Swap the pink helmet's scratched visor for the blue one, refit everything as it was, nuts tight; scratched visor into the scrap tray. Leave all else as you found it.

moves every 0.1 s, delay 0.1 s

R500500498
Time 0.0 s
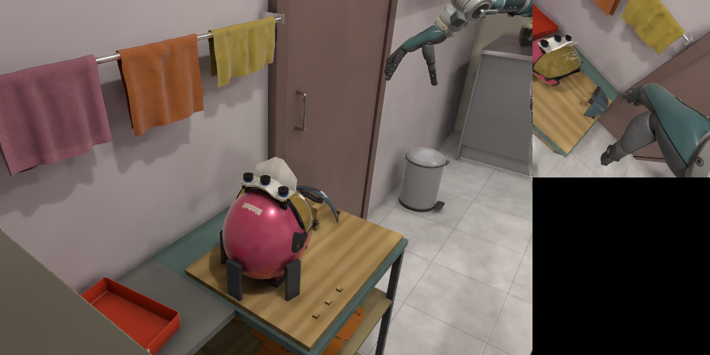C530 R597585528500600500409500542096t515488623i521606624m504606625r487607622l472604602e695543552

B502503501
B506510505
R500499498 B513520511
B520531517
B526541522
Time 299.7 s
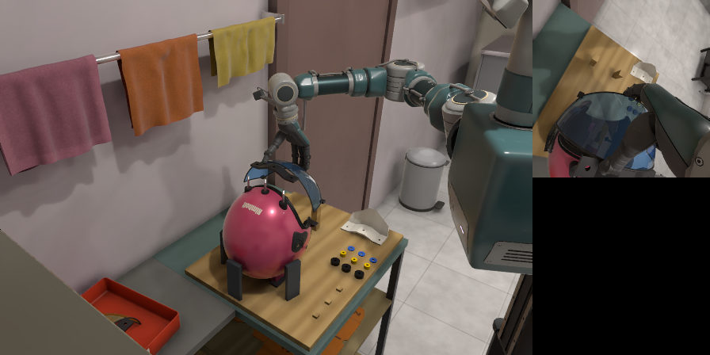C530 R513644515470588463568547556096t515478618i521612621m504612622r487617616l472605602e592585523

hold
R498499494
R494499490t497506501i499495502r501494503
R490500484501499500500
R489501481
R490501482501499500500r501491503
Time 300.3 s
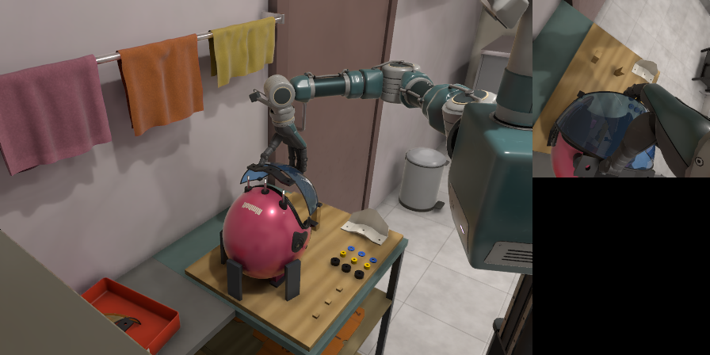C530 R510644511471588463568546557096t515479618i521613620m504613622r487617616l472605602e589586522

R493500487
R497499493501500500500
hold
hold
hold
R500503499500499499500t496504502
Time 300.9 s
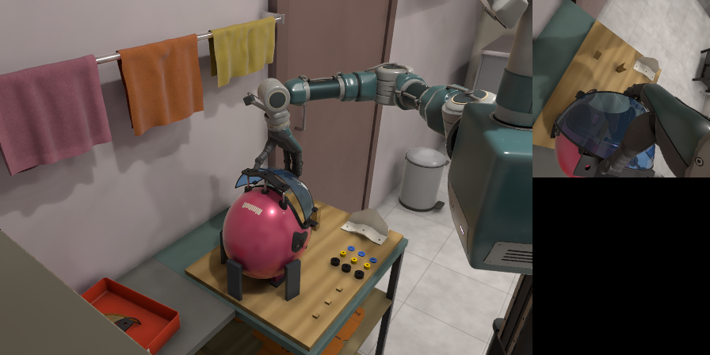C530 R507645507471589464568546558096t516479618i521613620m504613622r487617616l472605602e584587521

R500506498499499499500
R500508498
R501507499t497507502i500496502m501498500r500494503
R501504499
Rr500493503
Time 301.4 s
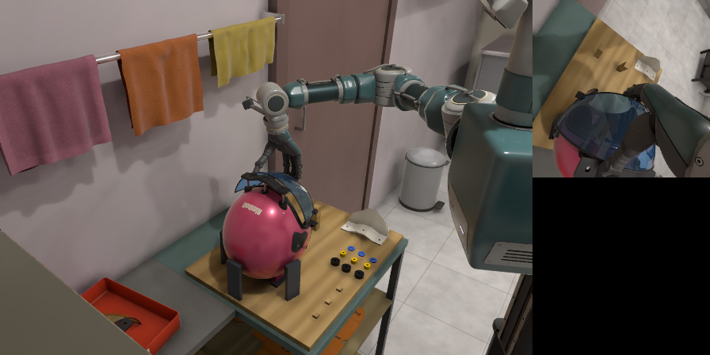C530 R506648507472589463567546558096t514477617i521612621m504611622r487616617l472605602e584588521

Rm500497501r501491503
hold
R501500498
R501504499
R501509499
R501512499
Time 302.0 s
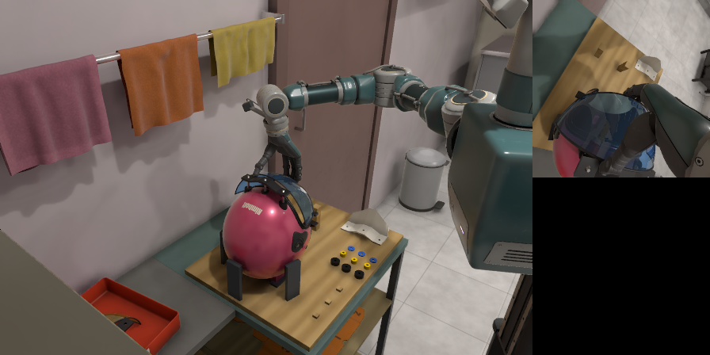C530 R507649507472589463567546558096t515478618i521612621m504612622r487616617l472605602e584588521

R501513499
R501511499
R501508499
R501504498
hold
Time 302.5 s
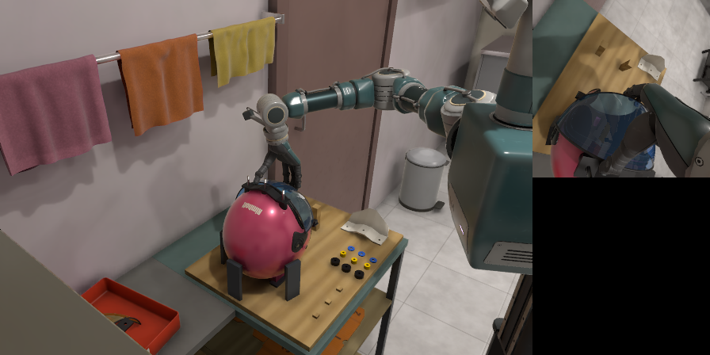C530 R507655507472589463567546558096t515478618i521612621m504612622r487616617l472605602e583590521

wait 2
Rt501503502i500498501m500498501r500496502
Rt500501500i500500501m500500501r500500501
R500499499t500499499i500501499m500501499r500501499l500501499
Rt498499499i500501499m500502498r500501498l500502499
Rt499498498i500502498m500502497r500502498l500503498
Rt499497498i500503498m500503498r500503498l500503498
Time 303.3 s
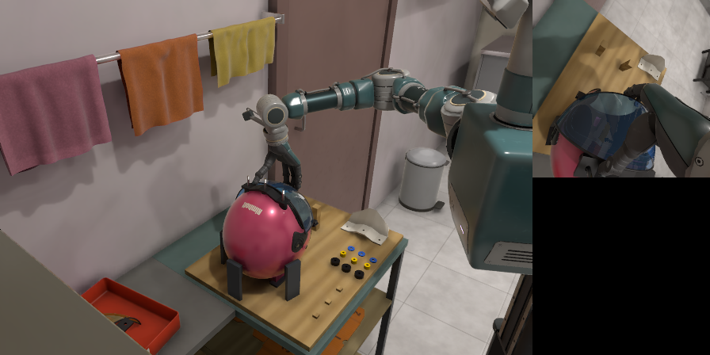C530 R506655507472589463567545558096t515476617i521614620m504614621r487618616l472606601e583590521

Rt499493495i500509493m500508494r500507495l500509493
Rt501496497r500505496
Rt501499499i500505496r500502498l500507494
Ri500501499m500502499l500505495
hold
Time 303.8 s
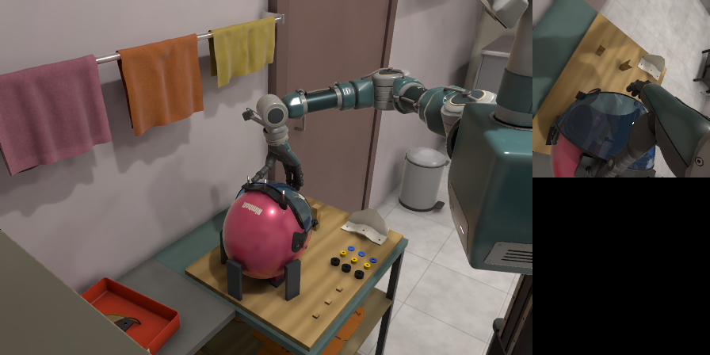C530 R506655507472589463567546558096t515470612i521623613m504622615r487624611l472616594e583590521

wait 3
R502496499
R502491500
R504483502
R506474504
R507472506
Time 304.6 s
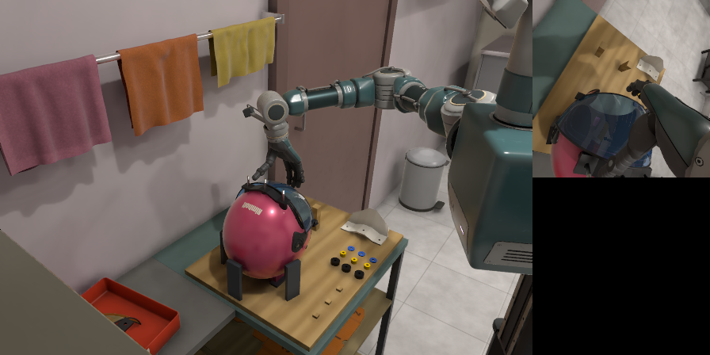C530 R507652508472589463567546558096t515471613i521622613m504623615r487624611l472617592e584589521

R506476505
R504485503
hold
R501498499
hold
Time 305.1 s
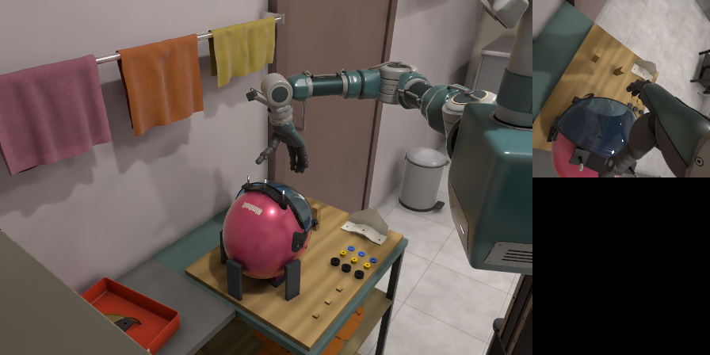C530 R509642510472589463567546558096t515471613i521622613m504623615r487624611l472617592e587586522

hold
Rt500501500i500499501m500499501
Rt500504503i498495504m499488503r500491503l499501499
Rt502509507i496490508m500445495r500459505l501480512
Rt501513508i495486508m501430475r502425481l504444510
Rt501512506i496487506m502444461r503433456l507427482
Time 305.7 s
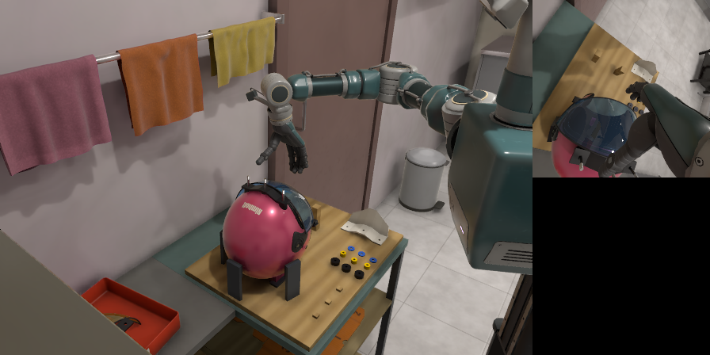C530 R509642510472589463567546558096t515475617i519618617m504600618r487607616l472613596e587586522

Rr505465454l506448455
Rt499504502l504480462
Rm501498493l501498482
Rm501499495r500499497l501500495
hold
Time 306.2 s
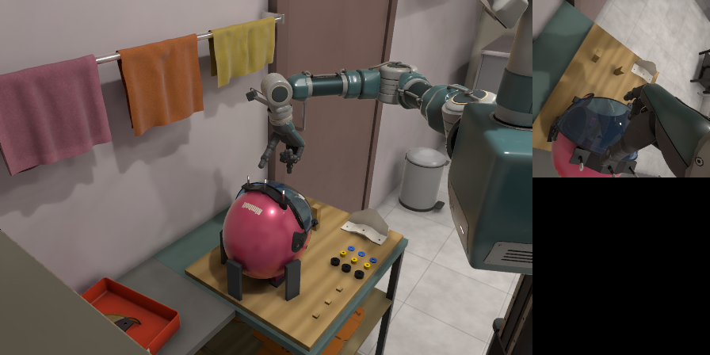C530 R509642510472589463567546558073t515487623i515605623m506544578r490541568l478539562e587586522

Rr500500499
Rm500500499
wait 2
R504500502503493501500t500505501i500490502
R507501506506486502500t500511502i500485502
R511502511509478504500t500515501i500484501
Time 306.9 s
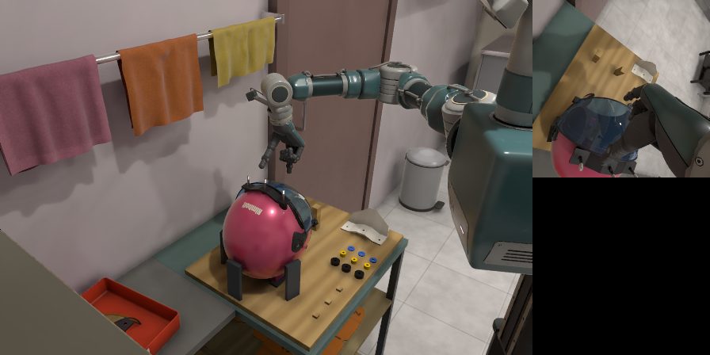C530 R509643510473589463565545561070t515489623i515603624m506544574r490540566l479539560e587586522

R514503513510473505500i500487500
R515503514511471506500i500488500
R515503514512470506500i500488500
R514503513512470505500t500502498i500488500
R515504512511470505500t500508500i500489500
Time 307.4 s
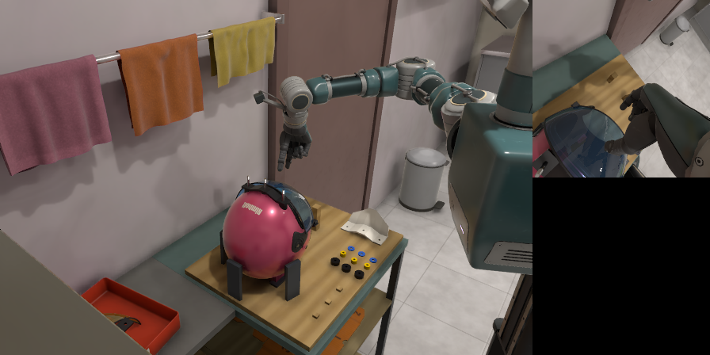C530 R516644518481593468526536590042t515504625i515579625m506544574r490540566l479539560e600583523

R515505511511470505500t500512500i500495500
R516506510510470505500t500512500i500496500e536490495
R516507507510469505500t500511500e535490494
R516507506509469505500t500511500e534489493
R517508504508469504500t500502499i500495499r500500499l500500499e531488492
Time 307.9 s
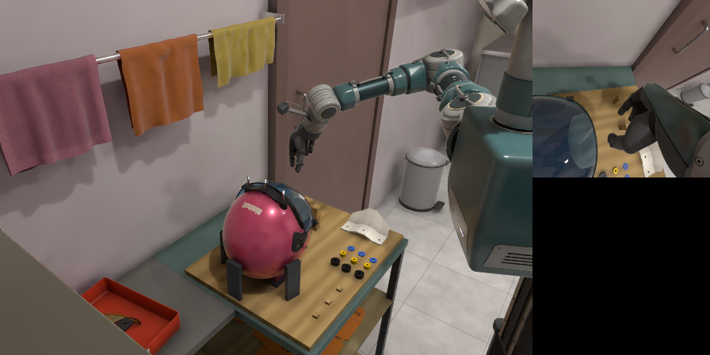C530 R524648524488597478472518594023t515519625i515568625m506543574r490540566l479539560e617578521

R517510502508469504500t500501500i500499500r500500499e528487491
R518512499508469503500t499500500
R518513498507469502500t500507499i500496499m500500499
R517514496506468502500t500502500i500501500m500500501r500500501
R517515494506468502500t500502500i500498500m500500501
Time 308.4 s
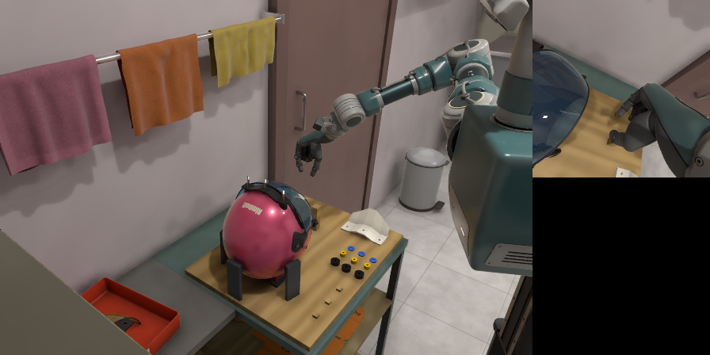C530 R533653526494599486426505567015t515524624i515566625m506543574r490540565l479539559e630571517

R517515492505470501500i500503501
R517515491505471500500
R514514492504475501500
R511512494504479501500
R509511494504481500500
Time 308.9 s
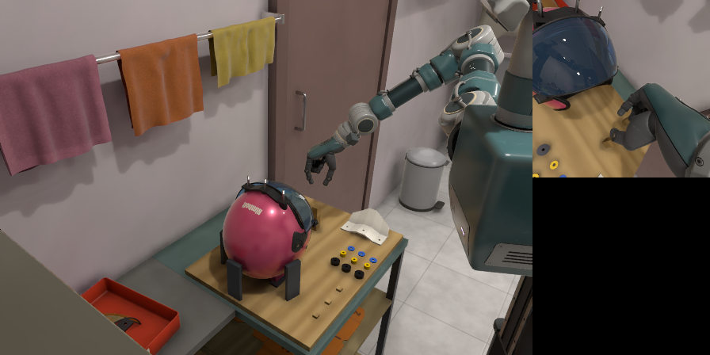C530 R541661523498600492402500521014t515526624i516567626m506543575r490540566l479539559e631563516

R510512492504481500500
R512515489503477500500
R514519488503472500500
R514523486503469501500
R515526486503468501500
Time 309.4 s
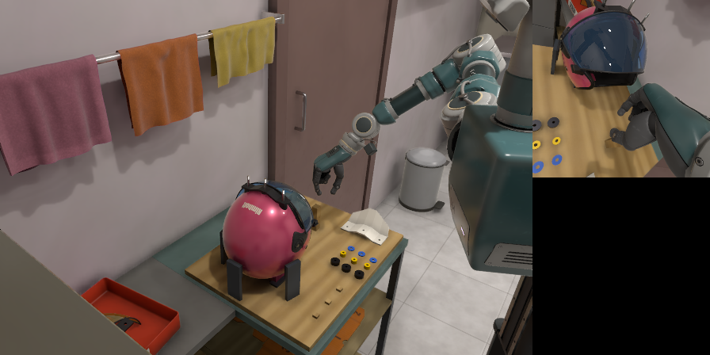C530 R547669520500600497402500483014t515526624i516567626m506543575r490540566l479539559e634571516

R515530485503467501500
R514534484502467500500
R514537483501467500500
R514538483501467500500
R514537483501468500500
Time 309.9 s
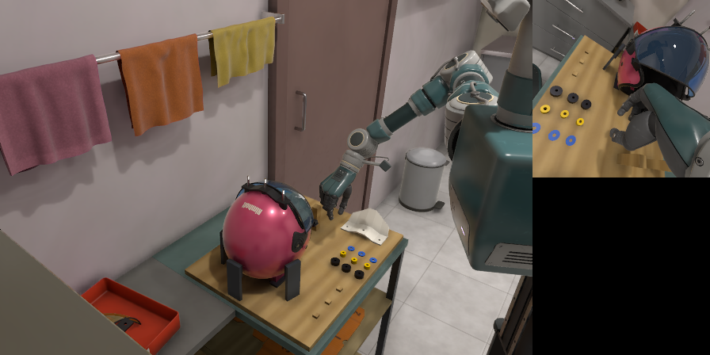C530 R555685512500600499427500432014t515526624i516567626m506543575r490540566l479539559e627580519

R514536484501469500500
R511528486501476500500
R507519490501484500500
R504509494500492500500
hold
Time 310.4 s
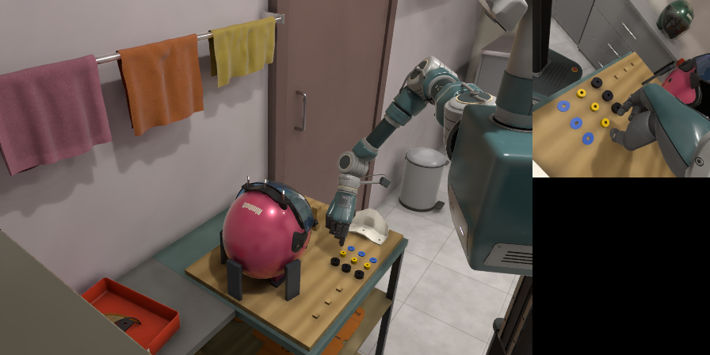C530 R560701506500600500465500406014t515526624i516567626m506543575r490540566l479539559e609584523

R502499499500499500500
R501499499
hold
R501503498
R502508497
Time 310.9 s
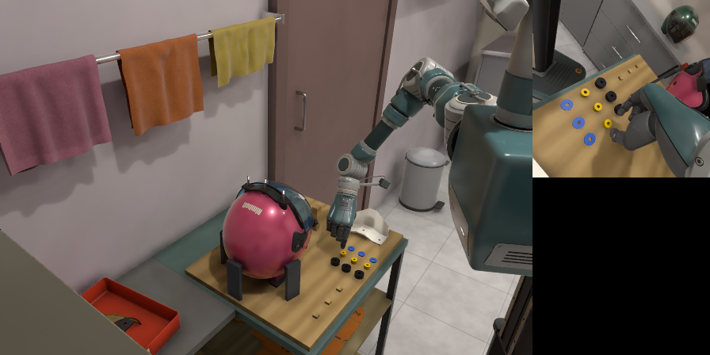C530 R561702505500600500468500405014t515526624i516567626m506543575r490540566l479539559e607585523

R502516497
R500522497
R500521497e483514499
R500514498e491512499
R501506499
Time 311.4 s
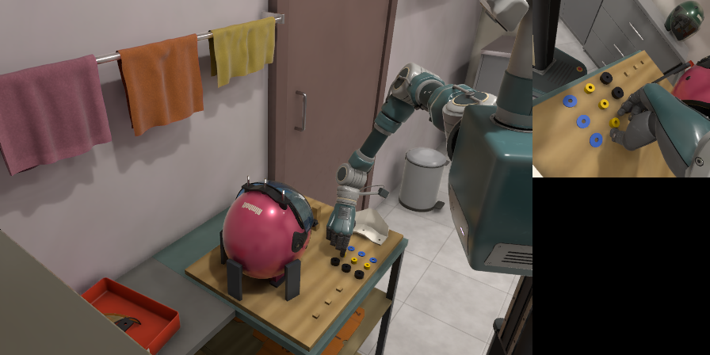C530 R561711504500600500468500405014t515526624i516567626m506543575r490540566l479539559e599589523

hold
Ri499500500
hold
R501500499t500502500i500497500
Rt500504500i500494500
Rt500504500
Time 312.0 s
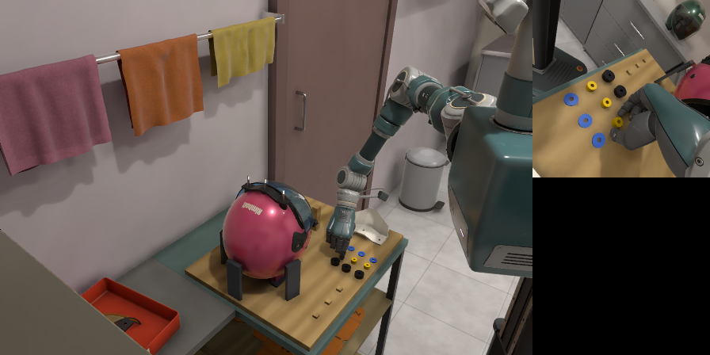C530 R561712504500600500468500405013t515527624i515566626m506543575r490540566l479539559e599590523

Rt500504500
Rt500501500i501494499m500500499
Rt500505498i501489497m500500497r500500498l500501498
Rt500507498i502488497r500500497l501500497
Rm500500497r500500497l501501497
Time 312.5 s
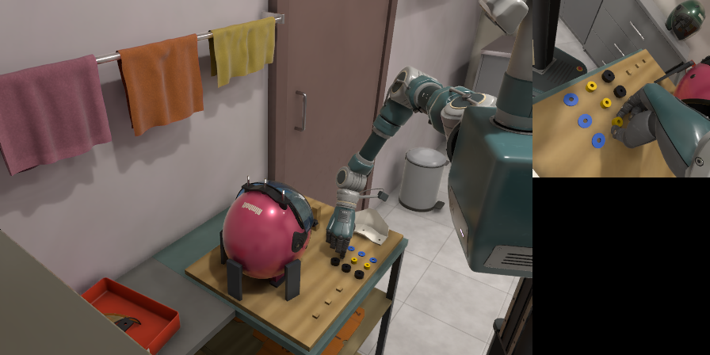C530 R561712504500600500468499405005t515532624i515560625m507544573r490540565l478539558e599590523

Rm500500497r500500497l501501497
Ri501491497m500500497r500500497
Rt501507498m500500497r500500497l500500498
R501499499i501492498m500500497r500500497l500500498
R501493499
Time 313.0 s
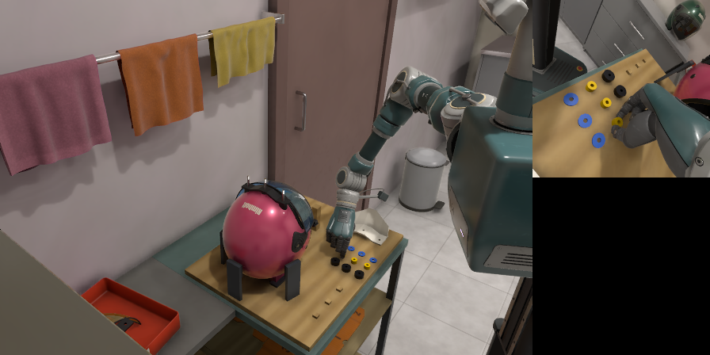C530 R561712504500600500468500405005t515532624i516560625m507544568r490540560l479540554e599590523

R501484499m500500497r500501497l500501498
R500469496t501505499i501493498m500500497
R498456493t501504499i501495498m500501498r500501499l500501499
R495449488t501503500i501496499r499502500l500500501e539482497
R492447483t500502500i500497499m500500502r499501502
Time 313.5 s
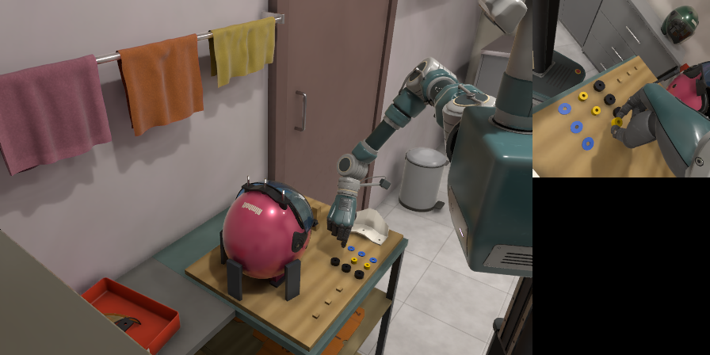C530 R560699503500600500467500405005t516532624i516559625m507544564r490541557l478541552e609585523

R490447479500499500500t500504499m500499503r500500502l501499502
R489448479t500503499i500497499
R489447479t500502499i500498499m500500502r500500502l501499502
R489447479t500501500m500500502r500500502
R490448478499499499500t500504499i500497499l500500502
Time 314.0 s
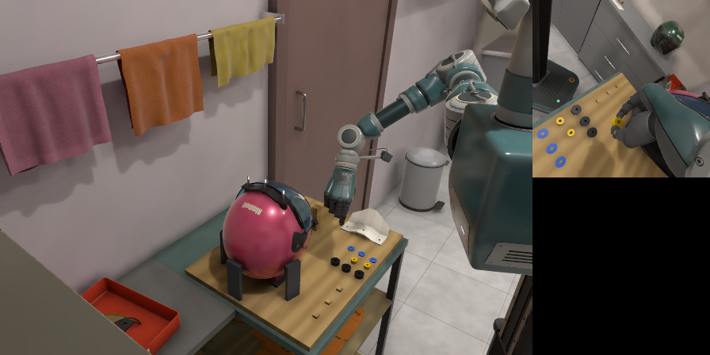C530 R555672493499600501468500405006t515531624i516560625m507544568r490541560l479540555e626579519

R489448478t501508498i501493498l500501500
R487449479500499500500t501509498i501492498m500501498r500501497l500501498
R484450479500499500500m500500497
R478453480l500501498
R471456481499499500500t500505498i501494498m500500497r500501498l500501498
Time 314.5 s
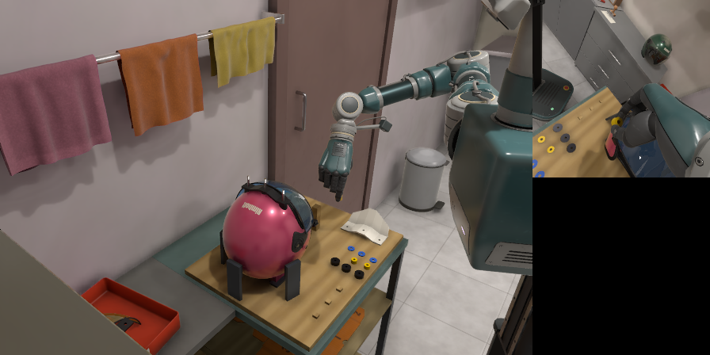C530 R548645483500600500470500405005t516532624i516560625m507544566r490542559l479541553e630578518

R462463484500498500500t500504499i500495499r500500499l500500499
R455469487500498500500t500502499i500497499m499500500l500499500
R449478493500498500500m499500502r500499502l501499502
R447485500i500498499m500500503
R448492511500499500500t501504499i501497499m500500503r500499503l501500502e450507502
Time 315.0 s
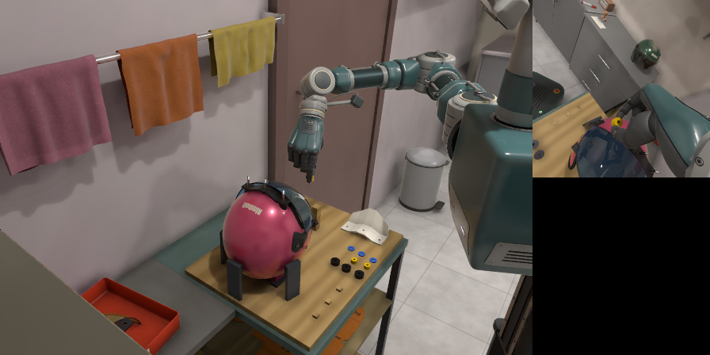C530 R526629478500600500473500404006t515531624i516560625m506544566r490542559l479540553e609579523

R451497521500499500500t501508498i501493498m500500501r500500501
R454499528500498501500i501492498m500500498r499501498l500500499
R455500530m500500497l500500498
R456502529m500500497r500501497
R459503527501499500500m500501498l500501498
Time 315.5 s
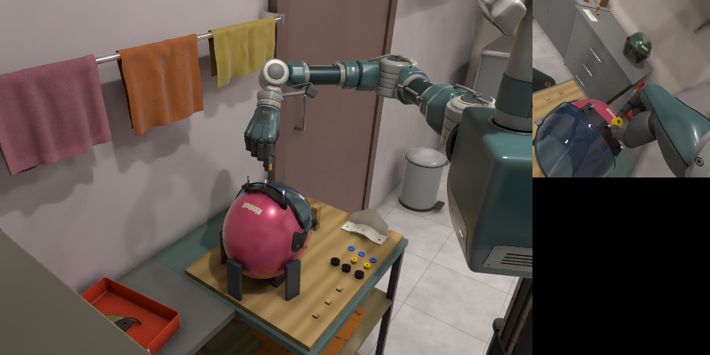C530 R500629490500600499475499403005t516532624i516559625m506544565r490542558l479541553e585582522

R472506518t500506499i501494498
R486509509
R497508503t501505499i501495499m500500501
R501504501t500504499i500497499r500500501l500500501
R501501499t500503499i500497499m500499502r500499502l501499502
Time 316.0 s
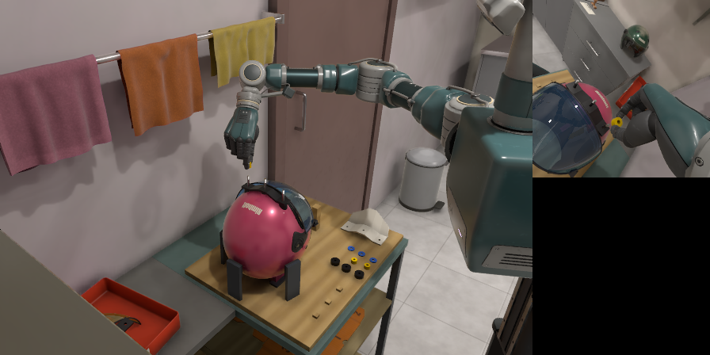C530 R490632497500600500476500403006t516532624i516560626m507545564r490543557l478541552e573584519

Rt500502499i500498499m500499503r500499503l501499503
Rt500501500m500499504r500499503
Rt501504499i501497499l500499502
R501500499t501508498i501493498m500500501
R501505498t501509498i501492498m500501498r499501498l500501498
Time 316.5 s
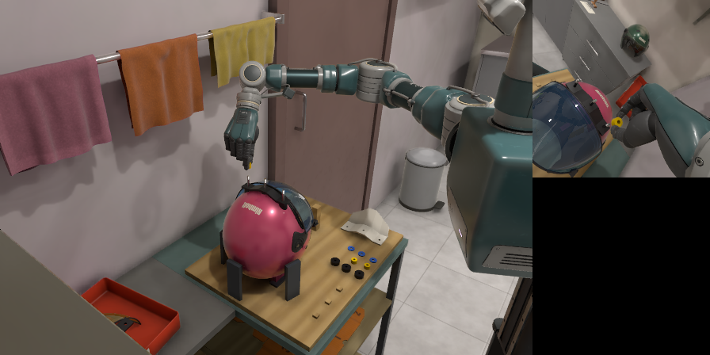C530 R490632497500600500476500403005t516531624i516560625m507543569r490541561l479540555e573584519

R501511497m500500497l501501498
R501514497m500500497r500501497l501501498
R501512498t500505498i501494498m500500497l500501498
R502510498t500504499i500496499m500501499l500500499
R501507498t500502499i500497499m500500501r500500501l500500501
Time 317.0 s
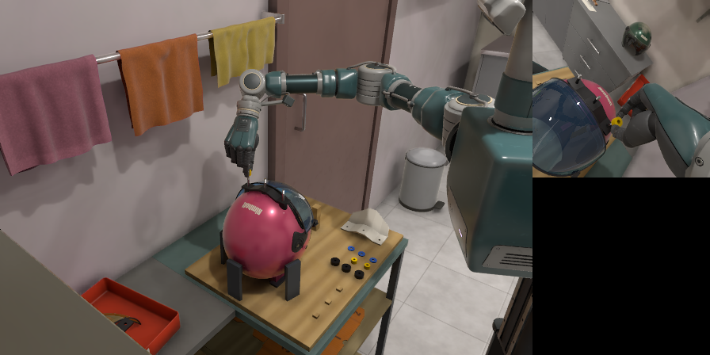C530 R490638497500600500476500403005t516532624i516560625m507544564r490542558l478541552e573585519

Rm500500503r500499502l500499502
R501501499r500499502
Rt501505499i501496499m500500502r500499502l501499502
Rt501508498i501493498m499500500r499500500l501500500
Rm500500498r500501498l500501498
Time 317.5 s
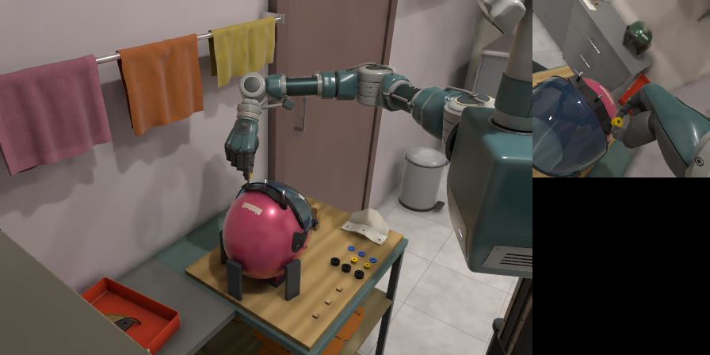C530 R490640497500600500476500403005t516532624i516560625m507544567r490541560l479540555e573586519

R501502498i501492498m500500497
R501506498r500501497l500501498
R501511499i501493498m500501498
R501513499t500506499i501494498
R501512499t500504499i501496499m499500500r500500501
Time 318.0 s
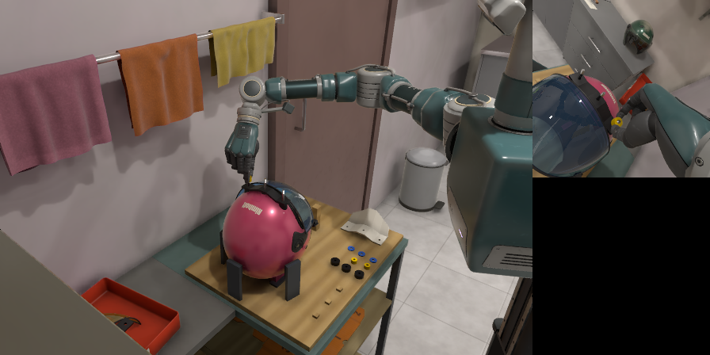C530 R490643497500600500476500403005t516532624i516559626m507545564r490543557l478542552e572587518

R501508498t500503499i500497499m500499502l501499501
R501504498t500502499i500498499m500499503r500499502l501499502
Rt500502500m500499504r500499503l501499503
Rt500504499r500499503l500499503
Rt501508498i501494498m500500501r500500501l500500501
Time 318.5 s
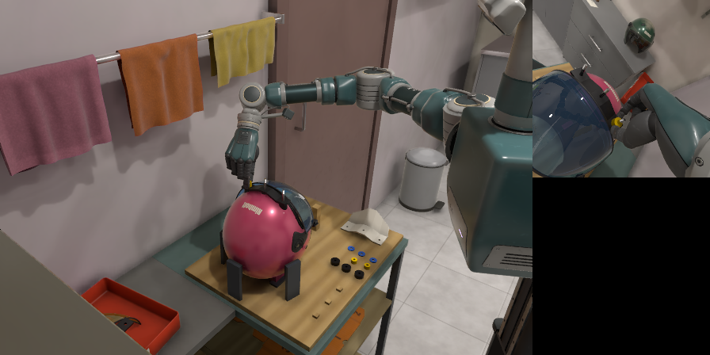C530 R490646497500600500476500403006t516531624i516560625m506543567r490541560l479540554e572588518

Rt501507498i501494499m500501499r500500499l500500499
Rt500502500i500498500m500500499
Rt500498500i500501500
Rt500498500
Rt500498500i500503500m500500501r500500501l500500501
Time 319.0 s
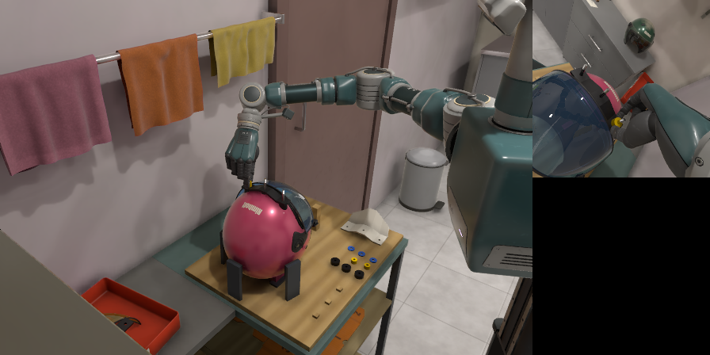C530 R490646497500600500476500403007t516530624i516560625m506544567r490541560l479540554e572588518

Rt500497500i499503500
Rt500496500i499505500
Rt500498500i500505500m500500502r500500502l500500502
Ri500504500l501499503
Rm500500502r500500502
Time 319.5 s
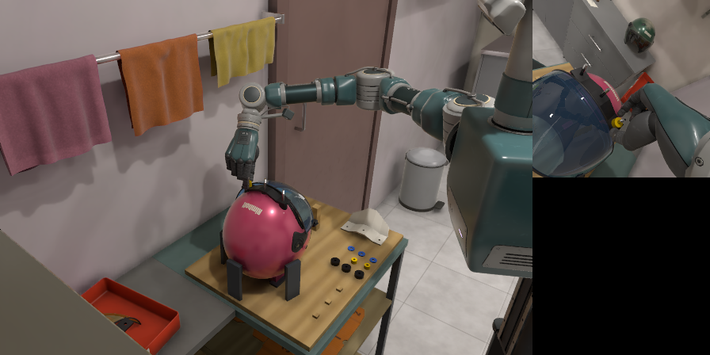C530 R490646497500600500476500403013t515526624i515566625m507544569r490541561l478540556e572588518

Rm500500502r500500502l501499502
Rm500500502r500500502l500500502
R501498499m500500502r500500502
R501492499m500500502
R501485499m500500502r500499501
R501476498
R502469498r500499501
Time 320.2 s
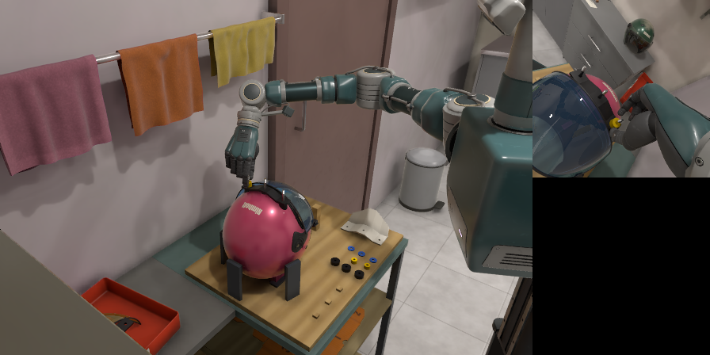C530 R490644497500600500476500403014t515527624i515567625m507543573r490541565l479539559e572588518

R509468493
R518473487
R531483478500501500500e527492508
R540492471e536492509
R546497467500501500500
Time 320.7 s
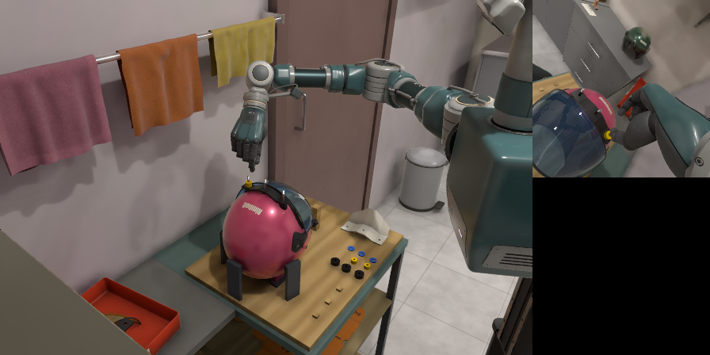C530 R496630493500600500475500403014t515527624i515567625m507543573r490540566l479539559e579584521

R547498466500501500500
R548500470
R550504475499502499500
R552509486
R553514497499502500500
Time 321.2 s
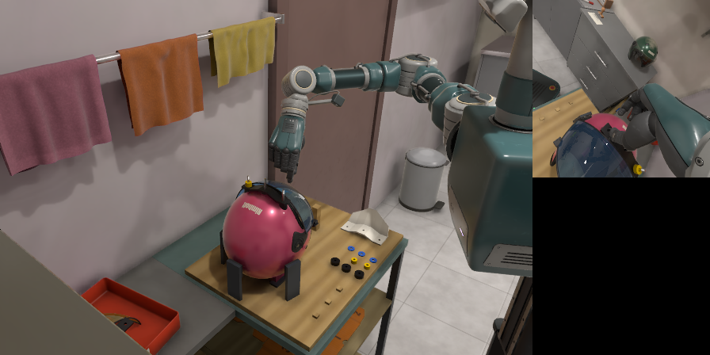C530 R520630477500600501473501404014t515527624i515567625m507543573r490540566l479539559e601581523

R551521505
R548527508500501500500
R542534509500501499500
R538539509500501499500
R533543509500501500500e523496491
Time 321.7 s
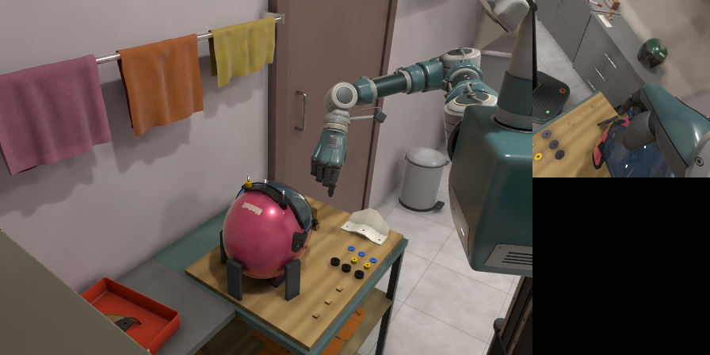C530 R545642479500600500471500404014t515527624i515567625m507543573r490540566l479539559e626576519

R528546509500501500500e514497495
R525548509500501500500e505500498
R523549510
R523550509
R523550509501501500500
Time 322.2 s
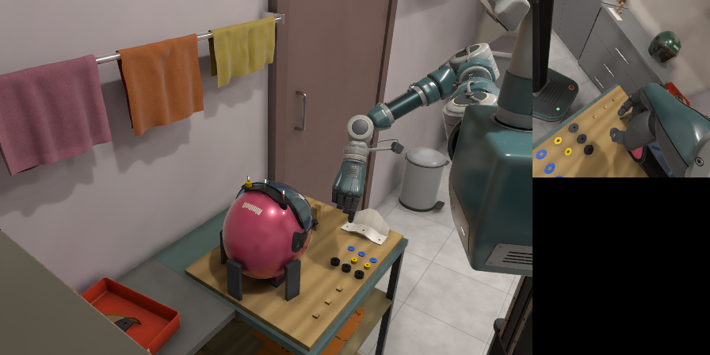C530 R560666484500600500469500405014t515527624i515567625m507543574r490540566l479539559e632574517

R523550509
R523549509
R521547508500501500500
R520544508
R516534506
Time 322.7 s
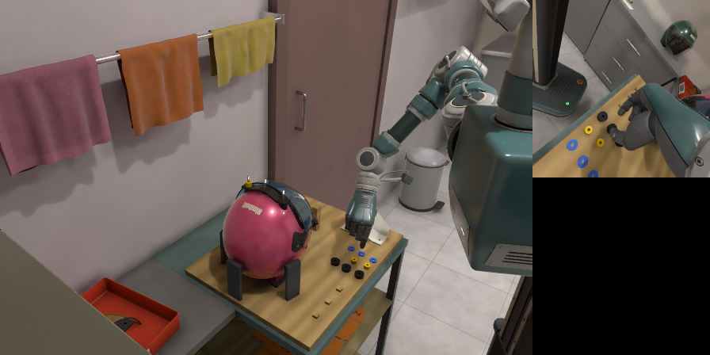C530 R572691489500600500468500405014t515527624i515567625m507543574r490540566l479539559e624578520

R511522504
R505510501
hold
hold
hold
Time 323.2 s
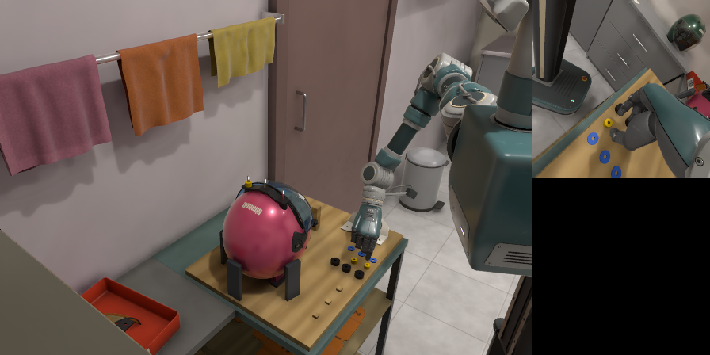C530 R577702492500600500468500405014t515527624i515567625m507543574r490540566l479539559e618582521

hold
hold
R499499498
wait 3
R501503498
R501509497
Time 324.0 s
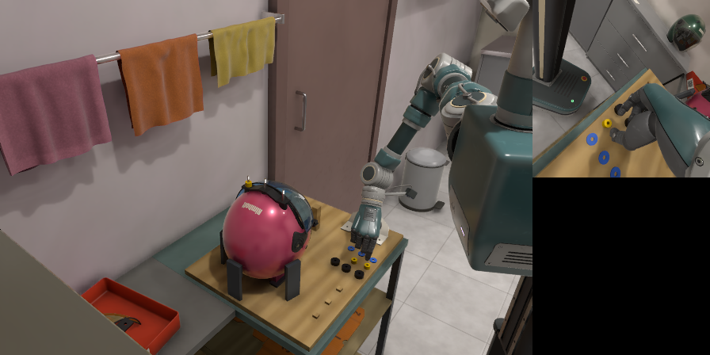C530 R576702491500600500468500405014t515527624i515567625m507543574r490540566l479539559e618582521

R501517496
R500523496
R500521497
R500514498e487510499
Re497507499
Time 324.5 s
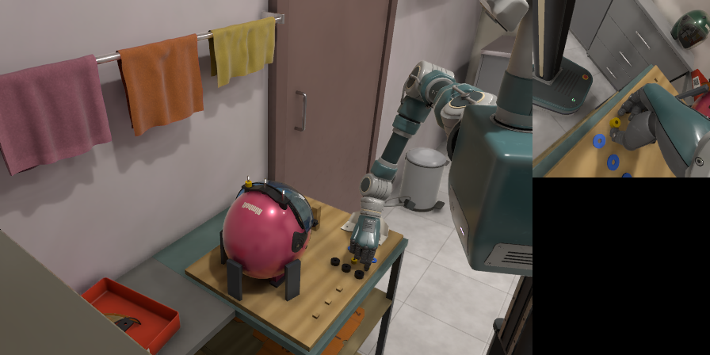C530 R576711490500600500468500405014t515527624i515567625m507543574r490540566l479539559e608586523

R501501499
R500499499
hold
Rt500502500i500498500
Rt500504500i500496500
Ri500496500
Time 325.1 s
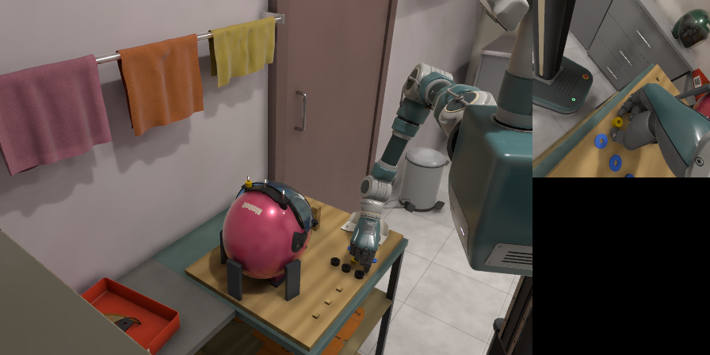C530 R577712490500600500468500405012t516528624i515566625m507543574r490540566l479539559e607588522

Rt499504500i500496500
Rt500501500i500498500
Rt500505499i501494499m500500499r500501498l500500499
Rt500499500i500499500m499500501r499500500l500500501
Rt500503499i500496499m499500500l501500500
